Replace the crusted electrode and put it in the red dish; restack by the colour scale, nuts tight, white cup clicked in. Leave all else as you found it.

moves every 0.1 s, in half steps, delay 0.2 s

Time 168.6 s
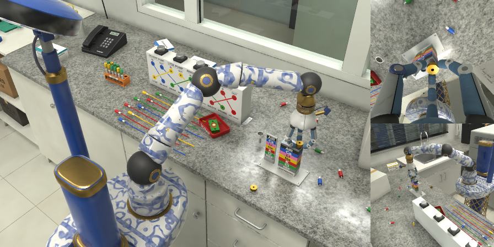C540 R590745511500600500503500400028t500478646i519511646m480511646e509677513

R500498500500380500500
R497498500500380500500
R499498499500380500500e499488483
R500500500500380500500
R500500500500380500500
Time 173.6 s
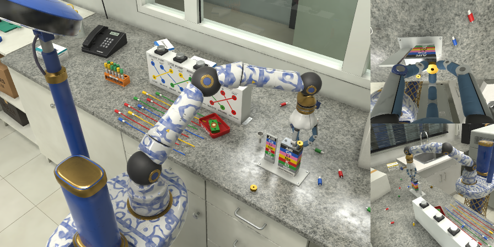C540 R590744511500600500510500400019t500483646i515509646m486509646e509677513

R499500501500620500500i485493492m513488491
R499500501501612499500e501520523
R499500501501572499500
hold
hold
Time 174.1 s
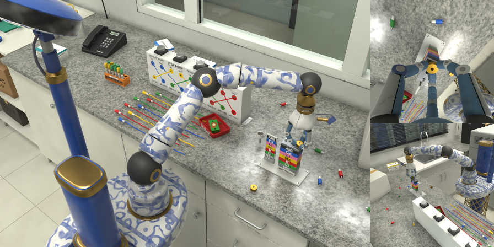C540 R590744511501600500424500436019t500482646i516509646m486508646e509681518

R500500500499500501500
hold
hold
R499500501500496500500t500509496i488495494m509491494
R499500501500490500500t500503499i496498498m503497498
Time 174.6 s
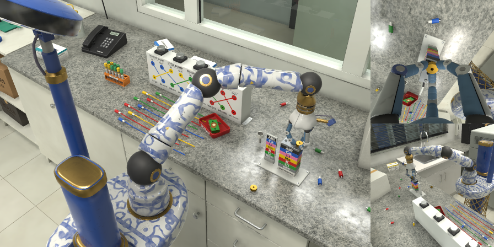C540 R590744511500600499422499437019t500482646i515509646m486508646e509681518

R499500501500484500500t500499500i501500500m500501500
R499500501500472500500t500499500i501500500m499501500
R500500500500438500500t500498500i501501500m499501500
R500500497500402500500t500498500i501500500m498501500
R501500499500382500500i502500500m498501500
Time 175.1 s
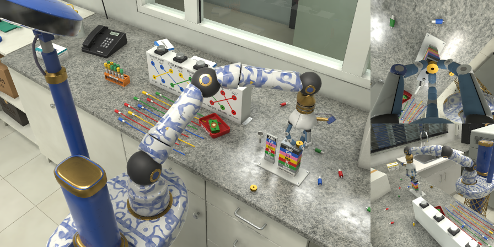C540 R590745511500600499442500419023t500480646i518511646m484509646e509680517

R500498500500380500500
R500498500500380500500m498501500e501486482
R499498499499378501500t500499500m498501500
R500500500500380500500i501501500
R500500500500380500500t500499500
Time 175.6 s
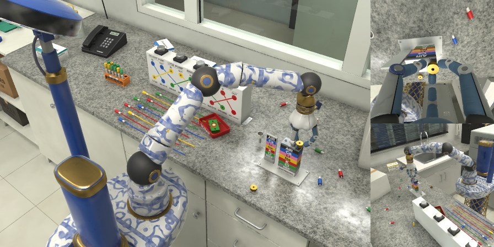C540 R590745511500600500546500411028t500478646i519511646m481511646e509675511

R501498499500380500500t500499500m499501500
R500498500499378499500
R500498500499378499500
R499500499499380501500
R500500500499380501500e505494483
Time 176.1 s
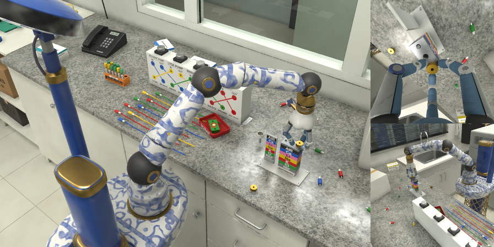C540 R590744511501600500600499503030t500477646i520512646m480512646e509671504

R500500500500380500500
R500500500500380500500
R501500499500378500500
R500498500499380499500
R499498501499380499500
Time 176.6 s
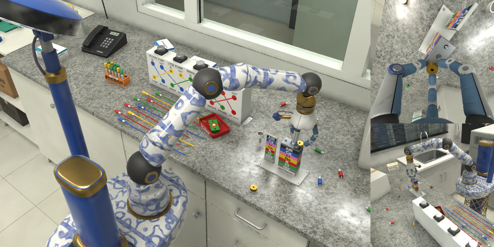C540 R590745511500600501542500591030t500477646i520512646m480512646e510670498

R500500500497380500500
R501500499499378501500
R500500500500380500500e505498486
R500498500500380500500
R500498500499380499500
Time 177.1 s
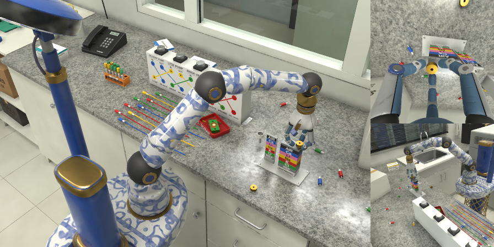C540 R590745511500600500437500578030t500477646i520512646m480512646e512669493

R501500499499388499500
R500500500500428500500
R500500500500474500500
hold
hold
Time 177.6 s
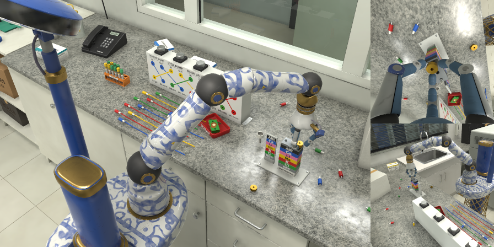C540 R590745511500600500401500512030t500477646i520512646m480512646e513668490

R499498499500502500500t500502500i498499500m501499500
R500498500500504500500t500504500i496498500m503498500
R499498501500508500500t500504500
R499500501500510500500t500504500i496498500m503498500
R500500500500514500500t500499500i496497500m503498500
R500500500500526500500t500499500i499500500m503498501
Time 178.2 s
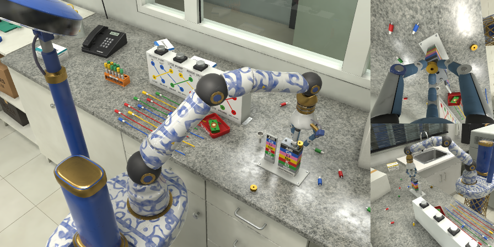C540 R590744511500600500401500516024t500480647i517510647m482510646e512668490

R500500500500564500500t500503499i497498498m502499499
R500500500501600501500t500509497i491495495m508495496
R500500500503616500500t500513495i485492492m513492492
R500500500501618499500t500513494i484492491m514491491
R499498501500620500500i484492491
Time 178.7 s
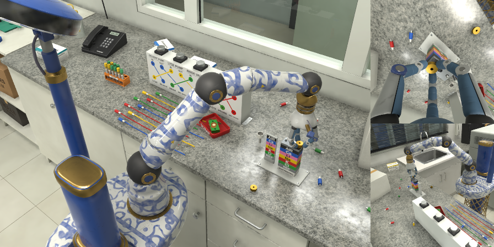C540 R590745511500600500425500566020t500482646i515508646m485510646e512668493

R499498501501622501500m513490492
R500498500501620501500e494506527
R499498499500620500500m513491492
R500500500500620500500
R499498499500622500500
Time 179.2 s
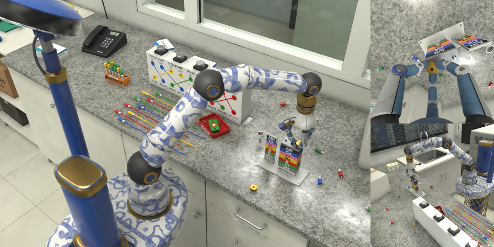C540 R590745511500600500526500597019t500482646i515508646m485510646e510670499

R499498499501620501500
R499500499503620500500
R499498499501620499500
R499498499500622500500
R497500500500620500500e497514527
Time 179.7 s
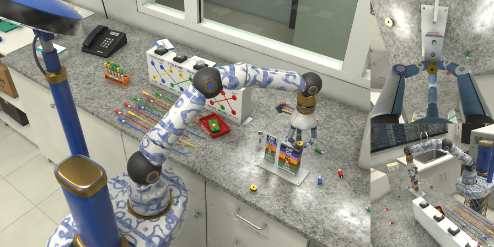C540 R590745511500600501598500520019t500483646i514509646m485510646e509671504

R497500500500620500500
R497498500500620500500
R499498499501620501500
R497500500501622499500
R497500500501620499500e497516527
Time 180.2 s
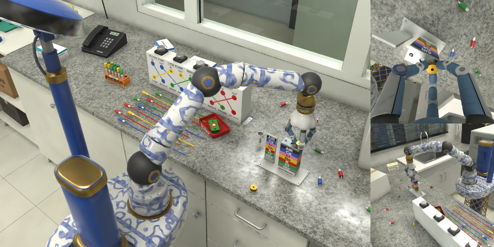C540 R590745511500600500561500421019t500483646i515509646m485511646e509675510

R497500500500620500500
R497500500501620501500
R497500500500622500500i483492491m512490493
R497500500500612500500
R497500500500570500500
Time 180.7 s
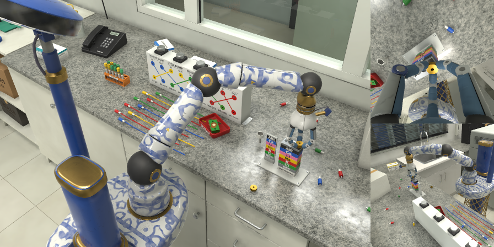C540 R590745511500600500456500410019t500483646i515508646m486510645e509679516

R497500500501526501500
hold
hold
R496500502500496500500t500509496i487495494m509493495
R497500500500490500500t500503499i495498498m503498499
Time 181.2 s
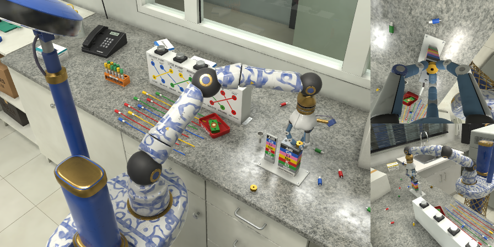C540 R590745511500600500422500437019t500482646i515508646m486510645e509681517

R497500500499484501500t500499500i501500500m499500500
R497500500499472501500t500499500i501500500m499501500
R499500501500436500500t500499500i501501500m499501500
R499500501500400500500t500498500i502501500m498502500e500488489
R500500500500382500500t500498499
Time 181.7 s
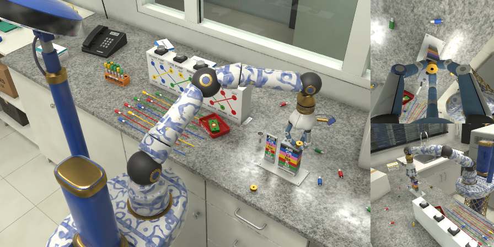C540 R590745511500600500434500425023t500480646i517510646m484510646e509679516

R500500500499378501500i501499499m499501500
R500498497500380500500
R500498500500378500500
R500498500500378500500i501501500m499500500
R500500500500380500500
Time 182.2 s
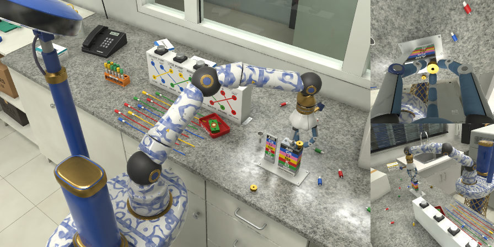C540 R590745511500600500536500407027t500478646i519510646m483512646e509675510

R501500499500380500500e501490484
R500500500499380499500t500499501m498500501
R500500500499380499500i501501501
R499498499499378501500t500499501
R500498500499380501500m499500500
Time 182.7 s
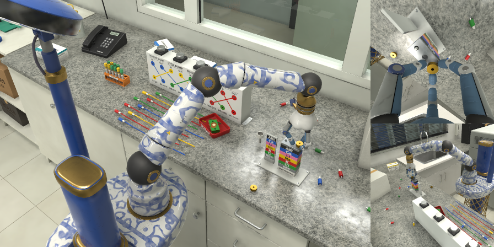C540 R590745511501600500600499491029t500477646i520511646m481512646e509672505

R501498501500380500500
R500500500500380500500
R499500499500380500500
R500500500499378499500
R500498500499380499500
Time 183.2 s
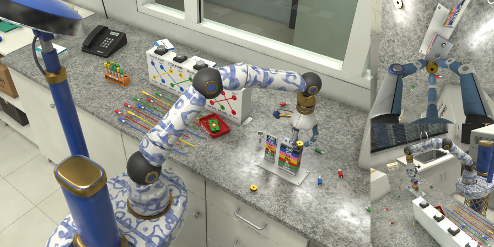C540 R590745511500600500552500586031t500477647i521512647m480512646e510669498

R500500500499380501500
R501500499499380501500e505502486
R500500500499380499500
R499498501499380499500
R500498500500380500500
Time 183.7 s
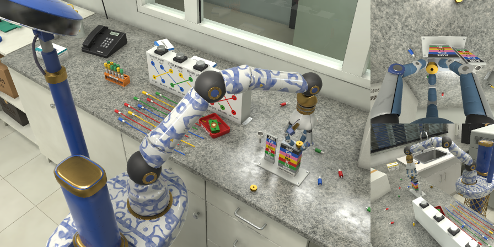C540 R590745511500600500446500584031t500477647i521512647m480512646e511669493

R501500499500388500500
R500500500500428500500
hold
R500500500500496500500
hold
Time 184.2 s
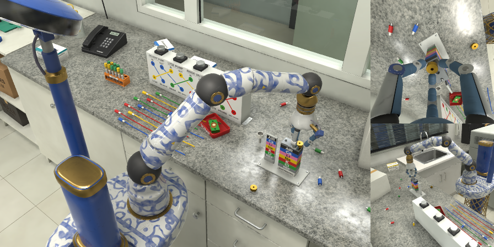C540 R590745511500600500401500512031t500477647i521512647m480512646e513668489

hold
R500498500500504500500t500503500i497498500m502499500
Rt500505500i495497500m504498500
R500500500500506500500t500505500
R500500500500510500500t500505500i495497500m504498500
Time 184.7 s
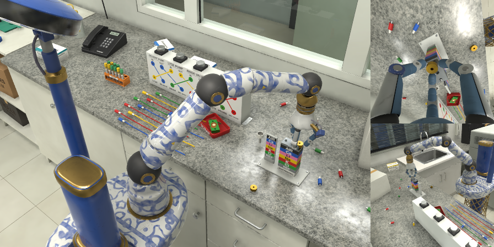C540 R590744511500600500401500513028t500478647i519511647m481511646e513668489

R500500500500516500500t500500499i495497500m504498500
R499500501500528500500t500503499i496498498m502498499
R499500501500562500500t500508496i490495494m508495495
R500500500500598500500t500513494i485492491m513491492
R500500500500616500500t500514493i483492490m515490491
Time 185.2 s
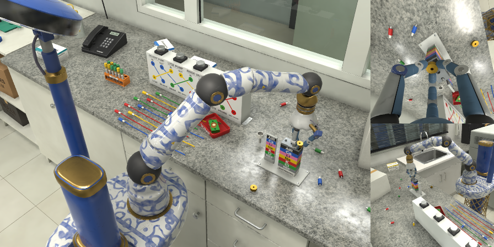C540 R590745511500600500405500531021t500481647i516508647m484510647e512668491

R500498500501620499500
R500498500501622499500t500513494m514490492e493502526
R500498500501622501500
R500498500501622501500
R500498500500620500500
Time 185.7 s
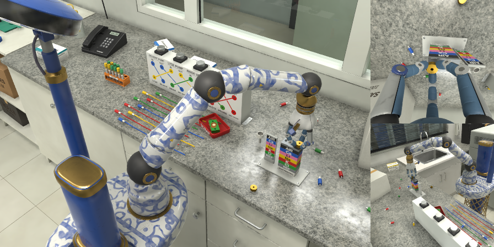C540 R590745511500600500482500598019t500482646i515508646m485509646e511669496

R499498499500620500500
R499500499500620500500
R499498499501620499500
R500498500501622499500e495510526
R500500500501620501500
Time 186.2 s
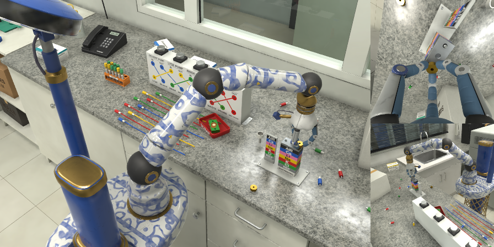C540 R590745511500600500580500560019t500483646i515508646m485510646e510671502

R499500499501620501500
R499498499501620499500
R497498500500620500500
R499500499500620500500
R499500499500620500500t500512495i483491491m514488492e497514527
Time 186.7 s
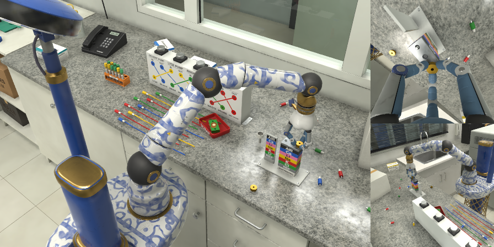C540 R590745511500600500589500454019t500483646i515508646m485510646e509674508

R497500500501620499500
R497500500501620499500
R497500500500620500500
R497500500501622501500i482492490m512488491
R499500499501620501500e502522524
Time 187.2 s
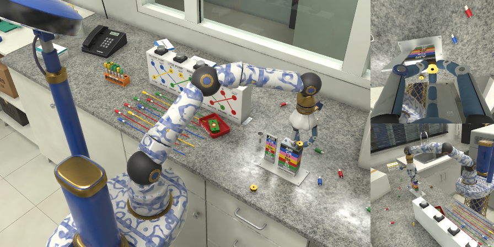C540 R590745511501600500498500400019t500483646i516508647m486509646e509677514

R497500500500612500500
R499500501500572500500
hold
hold
Rt500511495i485494493m511491494
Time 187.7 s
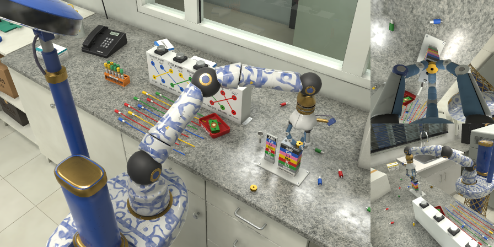C540 R590745511500600500422501437019t500482647i515508646m485508646e509681518

Rt500509496i488495494m509493495
R497500500499496501500t500503499i496498499m503497499
R497500500499492501500t500499500i501500500m499500500
R499500501500484500500t500499500
R499500501500472500500t500499499i501501499m498501499
R499500501500438500500t500498499i501501499
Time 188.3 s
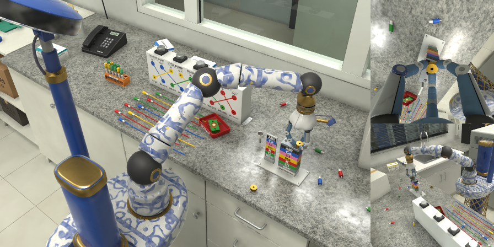C540 R590745511500600500426500433022t500480647i517509647m484509646e509681518

R500500500500404500500t500497500i502501500m497502500
R501500499500388500500i502501499m498501500
R501500499500384500500
R500498500500384500500t500499500i501501500m499501501e499488483
R499498499500386500500
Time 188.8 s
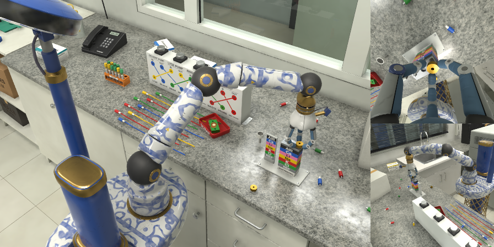C540 R590745511500600500500500400028t500477647i519511646m481510645e509677513

R500498500499384499500m499501501
R501500499499384499500
R500500500499386501500
R500500500499386501500
R500498500500384500500
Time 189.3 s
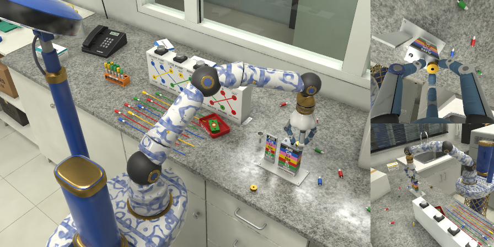C540 R590745511500600500587500451030t500477647i520512646m480511646e509673508

R500498500500384500500
R500500500500386500500
R500500500500384500500e502494486
R500498500500386500500
R500500500497386500500
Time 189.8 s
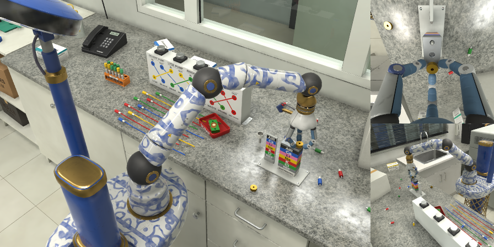C540 R590745511500600500585500553030t500477647i520512646m480511647e510671502

R501500499499386499500
R500498500500384500500
R499498501499384501500
R500500500497386500500
R500500500500386500500
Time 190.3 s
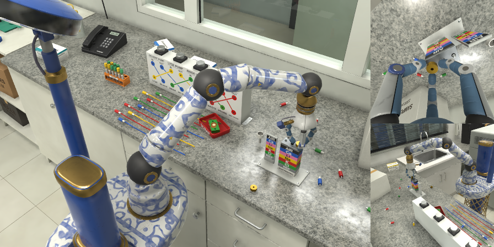C540 R590745511500600500494500600030t500477647i520512646m480511647e511669496

R499500499500386500500
R500498500500384500500
R500498500499384499500
R500500500499384499500
R500500500500392500500
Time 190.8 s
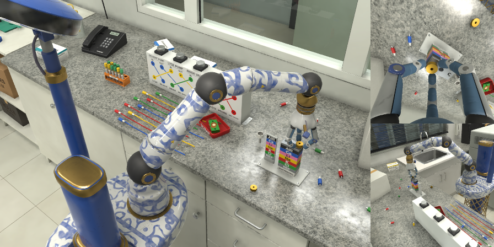C540 R590745511500600500410500543030t500477647i520512646m480511647e512668491

R500500500500432500500e503500494
R500500500500476500500
hold
hold
R500500497500502500500t500503500i498499500m502499500
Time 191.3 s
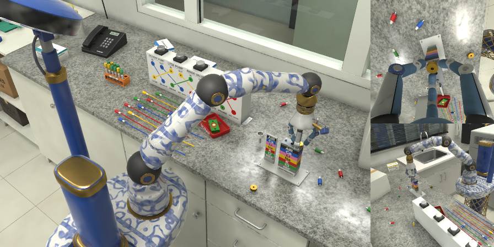C540 R590745511500600500400500493030t500477647i520512646m480511647e513668489

R499500499500504500500t500505500i496498500m504498500
R500498500500508500500t500505500i496498500
R500498500500510500500t500505500i496497500m504498500
R500500500500514500500t500500499i496497500m504497500
R500500500500526500500t500502499i499499499m501499499
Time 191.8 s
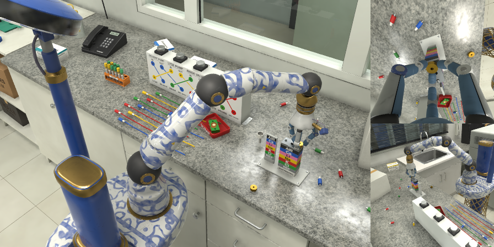C540 R590745511500600500400500498022t500481647i517510647m483510647e513668489

R500500500500560500500t500509496i492496495m508495495
R500500500500594500500t500515494i484492491m515491491
R500500500501612501500t500518492i480490489m520488488
R500500500503614500500
R500498500501612499500t500516492
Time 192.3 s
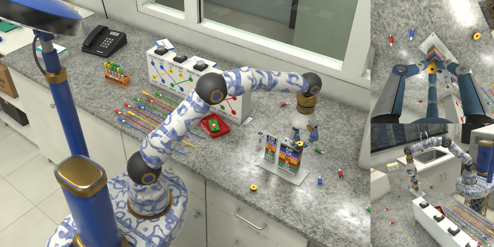C540 R590745511500600500418500558019t500483646i515509646m485509646e512669492

R499498501500614500500i481489489m519487488
R499500501501614501500
R499500501501614501500e495506526
R500500500500614500500
R500500500500612500500
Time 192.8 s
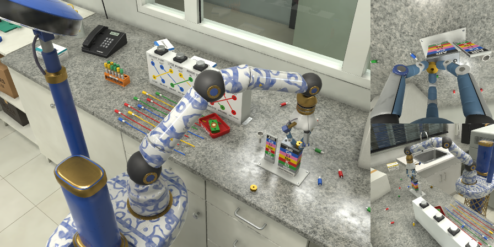C540 R590745511500600500510500600018t500483646i515509646m485509646e511669497

R500498500500614500500
R500500500501614501500
R500500500501614499500
R499500499501614499500
R499500499500614500500
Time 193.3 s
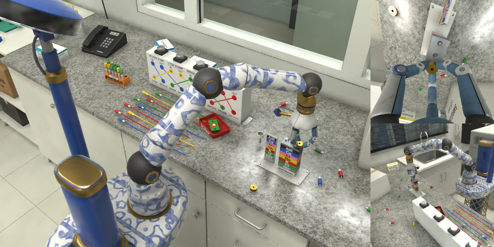C540 R590745511500600500591500542018t500483646i515509646m485509646e510671502

R500500500501614501500e498514526
R500500500500614500500
R499500499500614500500
R499500499501614499500
R499500499500610500500
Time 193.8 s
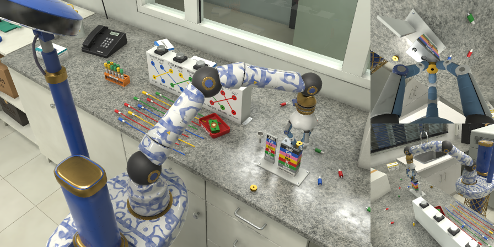C540 R590745511500600500581500442018t500483646i515509646m485509646e509674508

R499500499500592500500
R499500499500572500500
R497500500500562500500
R499500499500562500500e499512516
R499500499500562500500
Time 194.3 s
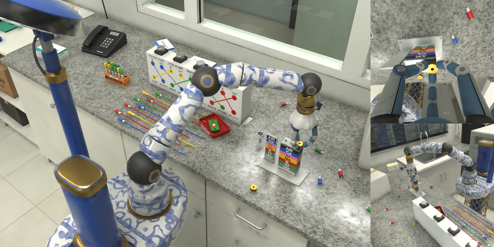C540 R590745511500600500515500401018t500483646i515509646m486509646e509676512

R497500500500560500500
R499500499500560500500
R499500499500560500500i480490488m518487489
R497500500500562500500
R497500500500562500500
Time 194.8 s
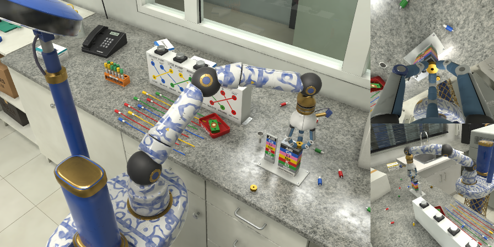C540 R590745511500600500459500409018t500483646i515509646m485509646e509679515

R497500500500560500500
R499500499500560500500
R499500499501562501500
R499500499501558501500i478494488m515485489e502514513
R497500500500544500500i478496489m514483489
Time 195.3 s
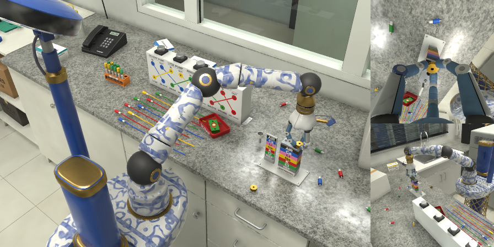C540 R590745511500600500416500445019t500482646i517505646m488512646e509681518

R499500501500530500500m513481489
R499500499500522500500
R499500499500520500500i477497489m512481490
R499500499500520500500
R500500500500492500500i476498488m512481489
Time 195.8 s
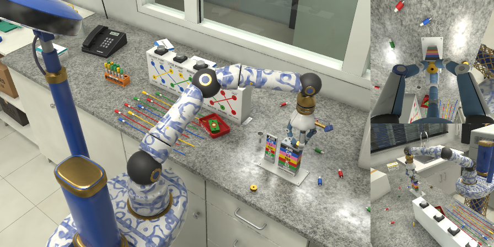C540 R590745511500600500404500472018t500482646i517505646m488511645e509683520

hold
Ri476499488m512480489
hold
hold
R500498500t500508496i489497495m508492495
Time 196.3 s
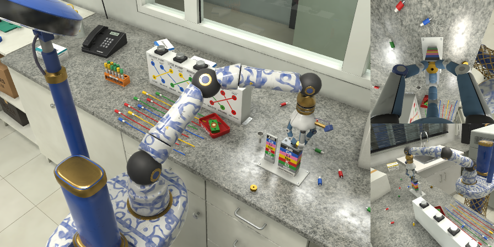C540 R590745511500600500405500468019t500482646i516507646m486509646e509683519

Rt500501500i500499500m501501500
R500496500t500499500i501500500m500501500
R499494499t500498500i501501500m499500500
R499488499t500498499i501501499m498500499
R500478500t500498499i501501499m498501499
R500472500500498500500t500493500i505504500m493503500
R499472499500490500500i505505501
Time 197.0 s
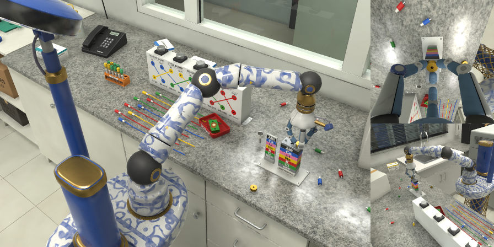C540 R590742511500600500405500468024t500479646i518508645m484511645e509682519

R488472495500472500500
R476474491500450500500t500499500m497500501
R457488482499426501500
R441502476499408501500
R432518473499396501500i500501500e439446490
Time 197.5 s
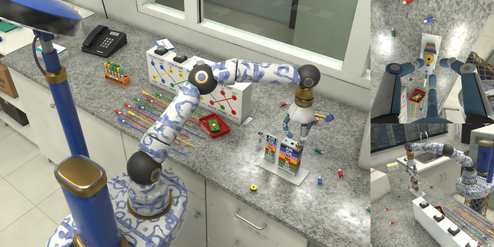C540 R585736509500600500422501437037t500473647i523513646m477513647e504675516

R432528473497390500500
R435538473497390500500
R438542473499390501500
R439546474499388501500
R442550477499388501500
